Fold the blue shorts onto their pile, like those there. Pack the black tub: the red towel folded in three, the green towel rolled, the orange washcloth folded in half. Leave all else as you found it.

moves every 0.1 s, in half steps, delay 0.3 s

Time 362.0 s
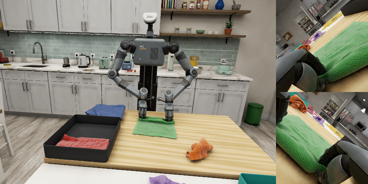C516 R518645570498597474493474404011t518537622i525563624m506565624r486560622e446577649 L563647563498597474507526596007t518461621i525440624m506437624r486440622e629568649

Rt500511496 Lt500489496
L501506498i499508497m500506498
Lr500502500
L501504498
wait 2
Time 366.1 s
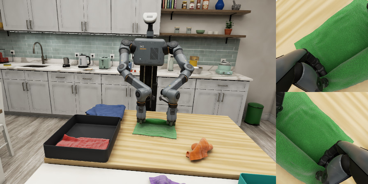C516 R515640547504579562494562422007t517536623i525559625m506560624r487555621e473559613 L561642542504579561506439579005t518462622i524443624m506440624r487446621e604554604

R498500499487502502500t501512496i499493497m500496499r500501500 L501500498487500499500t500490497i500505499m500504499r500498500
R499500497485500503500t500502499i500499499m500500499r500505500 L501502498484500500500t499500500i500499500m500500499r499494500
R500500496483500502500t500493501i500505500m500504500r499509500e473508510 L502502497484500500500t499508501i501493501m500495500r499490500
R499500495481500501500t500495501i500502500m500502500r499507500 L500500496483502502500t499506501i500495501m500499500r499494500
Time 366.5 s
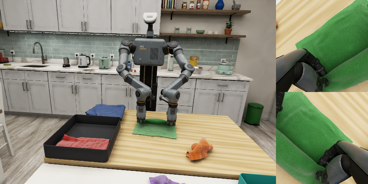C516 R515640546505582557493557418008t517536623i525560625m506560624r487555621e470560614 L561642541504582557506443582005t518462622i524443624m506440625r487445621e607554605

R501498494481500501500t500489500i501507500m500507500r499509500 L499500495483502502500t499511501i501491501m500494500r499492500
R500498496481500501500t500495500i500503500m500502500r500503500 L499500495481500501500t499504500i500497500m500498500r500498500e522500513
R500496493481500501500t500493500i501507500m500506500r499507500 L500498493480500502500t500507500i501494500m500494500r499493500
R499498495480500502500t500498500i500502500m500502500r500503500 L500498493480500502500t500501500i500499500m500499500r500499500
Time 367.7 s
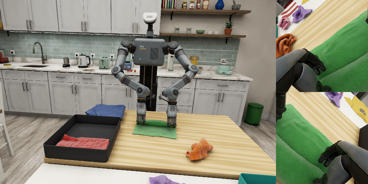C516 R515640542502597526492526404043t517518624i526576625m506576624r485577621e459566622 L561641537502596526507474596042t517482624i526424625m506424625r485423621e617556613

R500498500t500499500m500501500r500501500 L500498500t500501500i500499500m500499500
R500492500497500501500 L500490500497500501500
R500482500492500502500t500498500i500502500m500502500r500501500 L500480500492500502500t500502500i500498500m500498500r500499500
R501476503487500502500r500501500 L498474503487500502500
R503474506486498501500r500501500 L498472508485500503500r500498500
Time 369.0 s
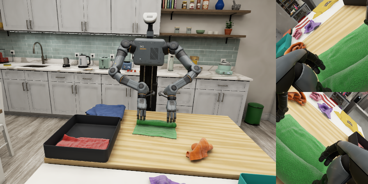C516 R516633546500600503493503400048t517515624i526579625m506579624r485579621e451570630 L561634541500600503507497600047t517485624i526421625m506421625r485421621e626558624

R502498532485500503500 L503498530485500503500e518504533
R503498527488500500500 L503500527487500502500
R501498522491500499500 L501500522490500501500
R500500516493500500500 L500498516
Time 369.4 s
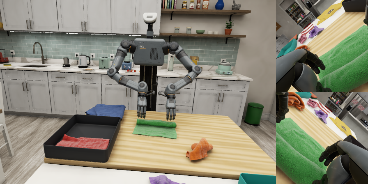C516 R516632552499600493493493401048t517515624i526579625m506579624r485579621e448571634 L562633546499600493508507599047t517485624i526421625m506421625r485421621e629559629

L499500509497500501500
R501500503
hold
hold
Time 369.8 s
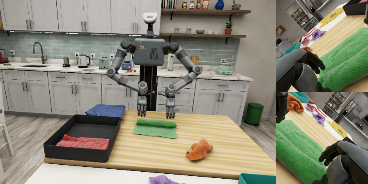C516 R516632556499599486493486401048t517515624i526579625m506579624r485579621e445573639 L562633550498599486507514599047t517485624i526421625m506421625r485421621e631561635

hold
R502500501
R502500504 L502500504 B502500499
R500500507 L502500508 B504500498
R501500510 L501500510 B505500498
R503502511 L503500511 B506500497
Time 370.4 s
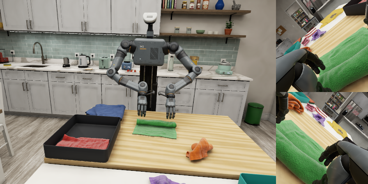C516 R516632556499599486493486401048t517515624i526579625m506579624r485579621e446573639 L562633550498599486507514599047t517485624i526421625m506421625r485421621e631561635

R505500515500498500500 L504500516 B507500496
R506500517 L505500519500498500500 B509500495
R505500519 L507500520 B510500495
R507500520 L507500523 B511500495
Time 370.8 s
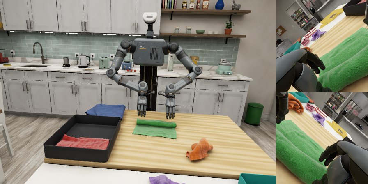C516 R516632556499599486492486401048t517515624i526579625m506579624r485579621e445573639 L562633550498599486508514599047t517485624i526421625m506421625r485421621e632560634

R510500522500498500500 L511502525500498500500 B512500495
R513500526 L512500528 B513500494
R511500525502498501500e497500505 L512500530500498500500 B513500494
R512500528500498500500e495500504 L512500530 B514500493
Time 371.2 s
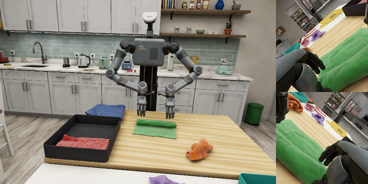C516 R515632556499599486492486401048t517515624i526579625m506579624r485579621e443574637 L561633550498599486508514599047t517485624i526421625m506421625r485421621e633560632

R513500529500496500500 L513500533501498498500 B515500493
R512500530 L512500535501498498500e515490518 B516500492
R514500531500498500500 L515500534500496500500e516488521 B517500493
R516500532500498500500 L516502535e515488525 B517500493
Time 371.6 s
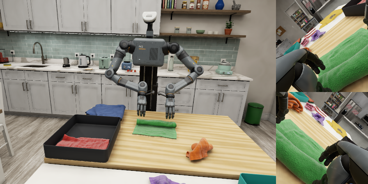C516 R515632556498599486492486401048t517515624i526579625m506579624r485579621e441574635 L561633550498599486509514599047t517485624i526421625m506421625r485421621e634559628

R517500531500496500500 L515500537500498500500e514490527 B517500493
R516500532 L517502538500498500500e515488525 B517500492
R515500534500498500500 L515500537500496500500 B517500492
R516500532500498500500 L515500537 B517500492
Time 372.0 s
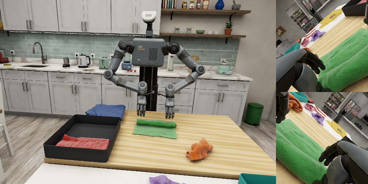C516 R515632556498599486492486401048t517515624i526579625m506579624r485579621e440575632 L561633550499599486509514599047t517485624i526421625m506421625r485421621e636556624

R517500531500496500500 L515500537500498500500 B517500492
R517500531 L515502537500498500500 B517500492
R517500531500496500500 L516502535500496500500 B516500492
R515500530 L516500535 B515500493
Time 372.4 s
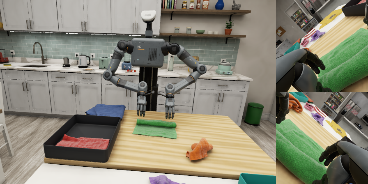C516 R515632556498599486491486401048t517515624i526579625m506579624r485579621e439577630 L561633550499599486509514599047t517485624i526421625m506421625r485421621e637554620

R515498530500496500500 L515500534500498500500 B515500494
R516498528 L514500531500498500500 B515500494
R515500525e501502503 L515500530502496501500e511484513 B514500494
R512500523502498501500e501500503 L514500527e510484511 B512500494
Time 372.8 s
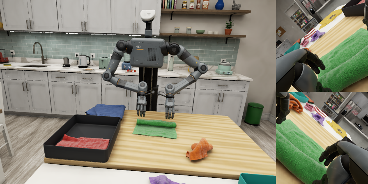C516 R515632556498599486492486401048t517515624i526579625m506579624r485579621e438578628 L561633550499599486509514599047t517485624i526421625m506421625r485421621e637551616

R510500522e501502505 L513500526500498500500e507488511 B511500495
R510500522501498498500 L511500525 B511500495
R510500518 L510500522500498500500 B510500496
R510500515500496500500 L509500517 B508500496
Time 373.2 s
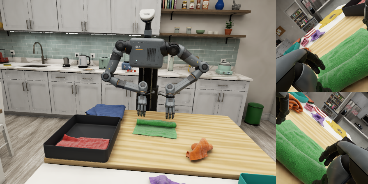C516 R515632555498599486492486401048t517515624i526579625m506579624r485579621e437578626 L561633550498599486509514599047t517485624i526421625m506421625r485421621e638548612

R509500512 L508500514500498500500 B507500497
R507500511 L508500514500498500500 B506500498
R507500509 L506500513500498500500 B504500499
R503500506 L505500507 B503500499
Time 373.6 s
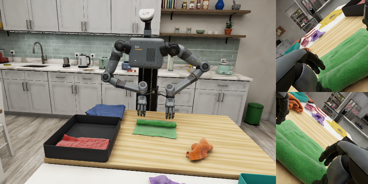C516 R516632555499599486492486401048t517515624i526579625m506579624r485579621e436578624 L561633550499599486509514599047t517485624i526421625m506421625r485421621e638546609

R502498504500498500500 L502498504
hold
R501500498 L502500501500498500500
hold
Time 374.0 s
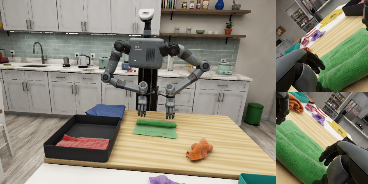C516 R516632555498599487492486401048t517515624i526579625m506579624r485579621e436579624 L562633550499599486508514599047t517485624i526421625m506421625r485421621e638545608

hold
hold
R499500502497500501500 L500500500497500501500r500501500
R499502502493500500500t500501500r500499500 L498502499493500500500t500499500i500501500m500501500
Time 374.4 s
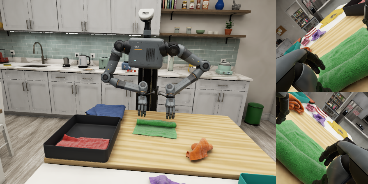C516 R516632555499599487493486401048t517515624i526579625m506579624r485579621e436579623 L562633550499599486507514599047t517485624i526421625m506421625r485421621e638545609

R500506504488500500500i500499500m500499500 L498506499490500501500
R500508504488500500500i500499500m500500501 L499508497488500500500r500501500
R501510503488500500500t500504500i500498500m500499500r500499500 L499508497488500500500i500501500m500501500
R501512503490500501500t500502500m500498500r500499500 L499512497490500501500r500502500
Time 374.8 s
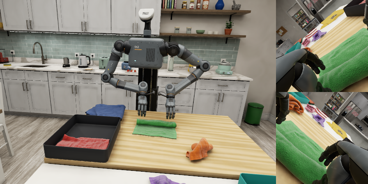C516 R516632555498599483493483402048t517515624i526579625m506579624r485579621e436579624 L562633550498598483507517598047t517485624i526422625m506422625r485421621e637546610

R501514503493500500500t500504500i500498500r500499500 L499514497493502500500t500495499i500503499m500502499
R499514502494500499500t501500500m500498500r500499500 L499514497493502500500t500499500i500501500m500501500
R497514501496500500500t500499500r500499500 L498514499t500496500i500503500m500502500
R497516501t500499500 L498516499t500501500i500500501m500501500
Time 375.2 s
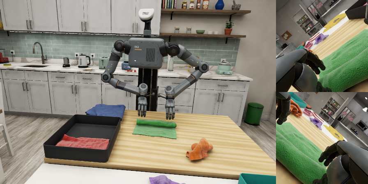C516 R516634556498597475493475403043t517518624i526577625m506577625r485578621e436579625 L562636549498597475507525597045t517484624i526423625m506423625r485423621e636549611

R500520500 L499518497i500499500
R500524500 L499522497i500499500m500499500
R500522500 L500524500m500499500
R500520500 L500520500
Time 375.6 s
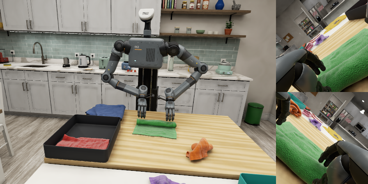C516 R516637556498596473493473404042t517518624i526576625m506576625r485577621e437579625 L562639548498596473508527596041t517481623i526425625m506425625r485423621e635551612

R500516500 L500516500
R500512500 L500512500
L500506500
R500502500
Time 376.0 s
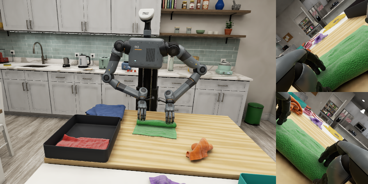C516 R516642556498596473493473404042t517518624i526576625m506576625r485577621e438580625 L562643548498596473508527596042t517483623i526424625m506424624r485423621e633554612

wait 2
R500502500
L500502500
R501504498 L500504500
L500504500
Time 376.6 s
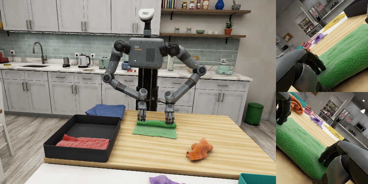C516 R516643556498596473493473404042t517518624i526576625m506576625r485577621e438580625 L562645548498596473508527596043t517483623i526424625m506424624r485423621e633554612

L500504500
hold
R500502500t500502500i500499500m500499500r500495500 L499502497t500498500i500502500m500501500r500505500
R498504499t500507499i500496499m500498499r501494500 L499504497t501490499i500506499m500503500r501507500
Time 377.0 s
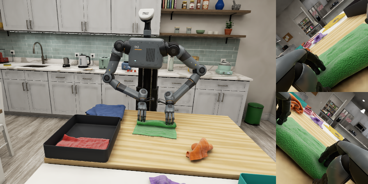C516 R516644555498596473493473404042t517518624i526576625m506576625r485577621e439580625 L562645548498596473508527596043t517483623i526424625m506424624r485423621e632555612

Rt500502500i500499500m500499500r500497500 Lt501483497i499510498m500505499
Rt500507499i500495500m500497500r500497500 L501502498t501483497i499510498m500505499r500504500
R500502500t500498500i500499500m500499500r500502500 L501502498t501491498m500504499r500504499
R501504498m500499500 Lt500499500i500503500m500503500r500505499
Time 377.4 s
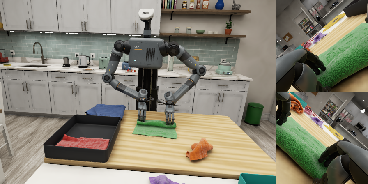C516 R516644555498596473493473404037t517521623i526574624m506575624r485572621e439580625 L562646548498596473508527596034t517477623i526427624m506426624r485428621e632555612

Ri500501500 L500504500t500502501
Lt500503501i500501500r500504500
Lt500502501i500501500
R500502500 Lt500502501
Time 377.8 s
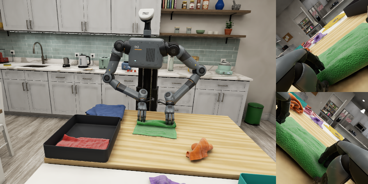C516 R516645555498596473493473404037t517521623i526573624m506574624r485573621e439580625 L562646547498596473508527596022t517469622i525432624m506430624r486433621e632555612

R500504500 Lt500502501m500500501r500502500
L500504500
Lr500502500
Lm500501500
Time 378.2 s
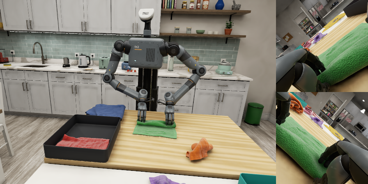C516 R516645555498596473493473404038t517520623i526574624m506574624r485573621e439580625 L562646547498596473508527596025t516473623i525432624m506431624r486435621e632555612

R499504497i500500501 Lr500502500
hold
R500502500 L500504500
R500502500 Lt500501500
Ri500501500 Li500500501r500502499
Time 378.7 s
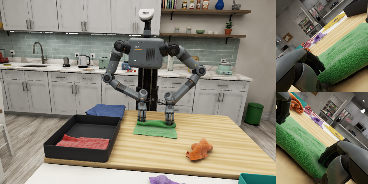C516 R516645555498596473493472404038t517520623i526573625m506574624r485573621e439580625 L562647547498596473508527596026t516474623i525432624m506431624r486435622e632555612

Rm500499501
R499504497i500501499
L500504500t501499500i500501500r500502500
Rm500499500
hold
R500504500
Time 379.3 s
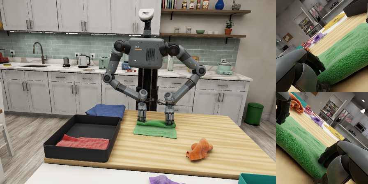C516 R516645555498596472493472404037t517520623i526573625m506574625r485573621e439580625 L561647547498596473508527596027t516475623i525432625m506431624r486436621e632556612

hold
Rm500498499r500497500 L500504500r500501500
Rt500505500i500498500m500497499r501494500 Lt500501500i500499500m500499500r500497500
R499504497t500501501i500499501m500498500r500499500 L501504498t500503500i500497500m500498500r499494500
Rt500503500i500499500m500499500r500497500 Li500496500m500498500r499493499
Rt500509498i500495499m500496499r500497500 Lt500503500m500498500r499493500
Rt501512498i499493499m500495499r500496500 Lt500501500i500497500
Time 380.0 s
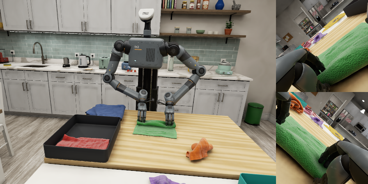C516 R516645555498596472493472404034t517522623i526573624m506572624r485570621e439580625 L561647547498596473508527596027t517475624i525432625m506431624r486435621e632556612

Rt501515497i499491499m500494499 Lt500496500i500502500m500500501r500504500
Rt501512497i499491498m500494499r500497500 Lt501491499i500506499m500502500r501507500
Rt500506499i500494499r500496500 L499502497t501485497i499509498m500504499
Rt500500501m500496500r500496500 Lt501485496i499509498m500504499r500504500
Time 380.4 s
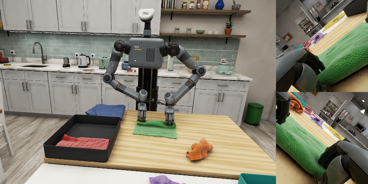C516 R516645554498596472493472404022t517531622i526569624m506569624r486567621e439580625 L562647547498596473508527596033t517478624i526428625m506429624r485428621e632556611

R500504500t500497501i500499500m500497500 Lt501492498i500506499r500503500
Rt500497501i500499500r500497500 Lt501498500i500504500m500501500r500503500
Rt499497501r500497500 L502504501t501500500i500502500
Rt499497501i500500501m500499501 Lt501500500r500503499
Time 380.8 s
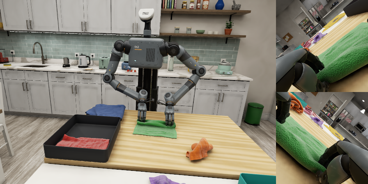C516 R516645554498596472493472404014t518534622i525565624m506565624r486563621e439580625 L561647547498596473508527596019t517468622i525433624m506432624r486434621e631556611

Rt499497501 Lt501500500
Lt500500501i500501500
R498506499m500499500 Lt500496499i500503499m500501500
Rt500498500i500501500m500500499r500502500 Lt501492498i500505499m500502500r500502500
R498504499t500497500m500502500r500505500 L501504498t501493498
Ri500502500r499506500 Lt501495499i500504499
Rt500498500r499506500 Lt501496499
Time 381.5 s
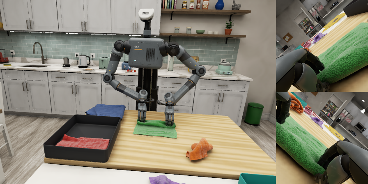C516 R516645554498596472493472404019t517529623i525565624m506565624r486561621e439580625 L561647547498596473508528596021t517470623i525433624m506432624r486436621e631556611

Rm500502500 Lt501497499
Rt500503500i500500501m500499500r500497500 Lt501492498i500506499m500502500
R499504497t501510498i500496499m500498499r501494500 Lt502486496i499509498m500504499
Rt501517496i499492498m500496499 Lt502485496
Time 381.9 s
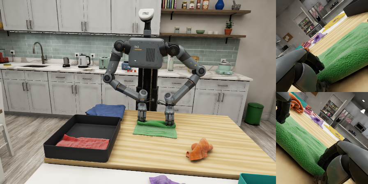C516 R516645554498596472493472404023t517527623i525566624m506566624r486567621e439580625 L561647546498596473508528596020t517470623i525434624m506433624r486436621e631556611

Rt501516495i499491497m500495499 Lt502486496i499509498m500504499r500502500
R498504499r500498500 Lt502487496m500504499r500503500
Rt501510497m500495499 L501506498i499510497m500505499
R498504499i499492498 L501504498
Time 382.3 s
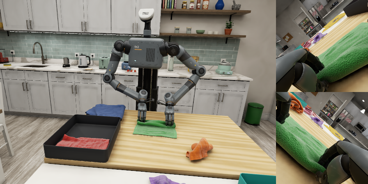C516 R516645554498596472493472404010t517537621i525563624m506564624r486561621e439580625 L561647546498596473508528596015t516466622i525435624m506434624r486437621e631556611

Rr500499500 Lt503487496
Rt502510497m500495499r500498500
R498504499i499492498 L501504498
R497504498i499491498 Lr500502499
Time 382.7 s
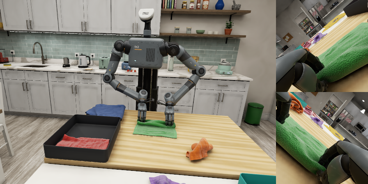C516 R516645554498596472493472404008t517538621i525562624m506563624r486560621e439580625 L561647546498596473508528596014t516466622i525436624m506435624r486438622e631556611

Rt502511496m500495499r500498500 L501504498
Rm500495499 L501504498
Rt502512496i499491497m500495499
R498506499 Lm500504499
Rr500499500
hold
Rm500495499
Rr500499500
hold
Ri499491497m500495498
L503504499
hold
R498504499
R498498499505502499500 L501496498504498500500
R498492496510502499500 L502490497510498499500
R497488494516500500500 L501484494515498497500
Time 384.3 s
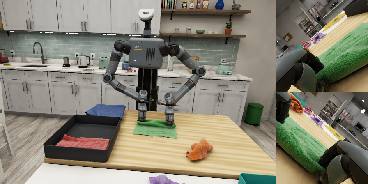C516 R516645553498596472493472404007t516538622i525561624m506561624r487557621e439580624 L561647546498596473508527596014t516466622i525436624m506435624r486438621e631556611

R498484492519500499500 L501478491517500498500r500502500
R499482490520500498500 L502478489520500498500m500504499
R498480487520500498500 L500480488520500498500i499509498
R497482485522500499500 L499482486520498498500t502486496
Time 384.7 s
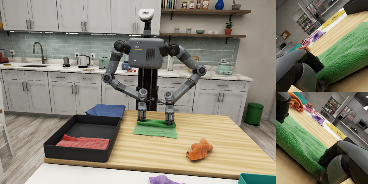C516 R516643553498598481493481402007t516538622i525561624m506561624r487557621e439580624 L561645545499598481507519598014t516466622i525436624m506436624r486439621e633554609

R496484484521500500500 L499484486520498498500i499509498
R496486484519500499500 L497486485522500499500i499510497m500504499r500502500
R498488483520500498500 L498490483522500499500t503485495e503486460
R498492480520500498500t502512496r500499500 L498492483520500498500m500504499e501486459
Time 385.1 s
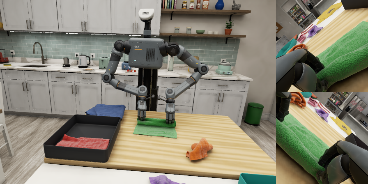C516 R516639551500600496492496400006t516538622i525561624m506560624r487557621e439579621 L561641543500600495507505600013t516466622i525437624m506436624r486440621e634551604

R496494479519500499500 L499494481520500498500m500504499
R496494479519500499500m500497499 L499494478520500498500
R497494477520500498500i499490497 L499494478520500498500t502484495
R494496478520500498500e508494467 L499494478520500498500
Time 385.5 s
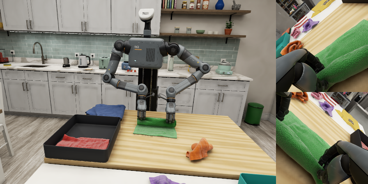C516 R515637547501599510493510401003t516541621i525561624m506559623r487556621e441579616 L561639540501599510507490599013t516466623i525438624m506437624r486441621e635548596

R494494478519500499500m500496499 L497494477519500499500i499510497m500504499r500501500
R495496476519502499500 L497496477520498498500r500502500
R495500476521500500500t503511496i499490497r500499500 L498498476520498498500
R494502475522500499500 L498502476522500499500t502483494m500504499
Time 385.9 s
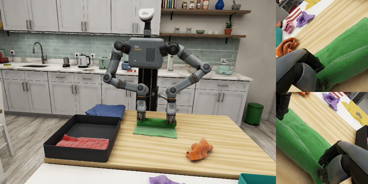C516 R514636543502597525493525403003t516541621i525561624m506559623r487556621e443578610 L560637536502597524507475597012t516466623i525438624m506438624r486441621e633547588

R496504475520500498500 L501504475522500499500
R495508474519500499500m500496499 L498506476520500498500
R495510474519500499500 L498508476519500499500
R495508476520500498500 L500508477520500498500
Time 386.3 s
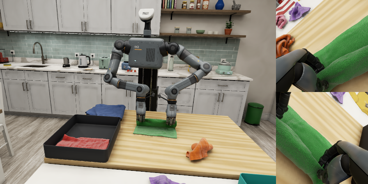C516 R514636539503592539493540408002t516541621i525560624m506558623r487555621e447576603 L559637532503592539507461592012t516467623i525438624m506438623r486442621e630548581

R494510478519500499500t502512496i499490497 L500508477520500498500
R496510479516500500500 L498510480517500498500
R495510481514502499500r500499500 L498510483514498499500
R496508486510502499500t502513495m500496498 L500508488512498500500
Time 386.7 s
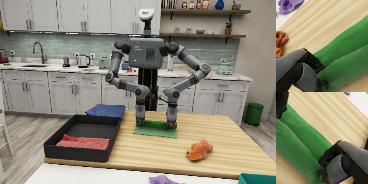C516 R513638534504585553494553415002t517541622i525560624m506558624r487555621e452574596 L559639527504585552506448585012t516467623i525439624m506439623r486442621e625549574

R497506494507500500500i499490496 L501504491507500500500
Rr500499500
L500500500503500499500
R498500499500500500500
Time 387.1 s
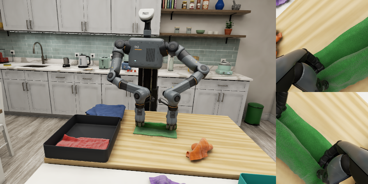C516 R513639531505579561494561421002t516541622i525559625m506558624r487554621e456572592 L558640524504580560506440579012t516467623i525439624m506439623r486442621e621551570

hold
hold
hold
hold
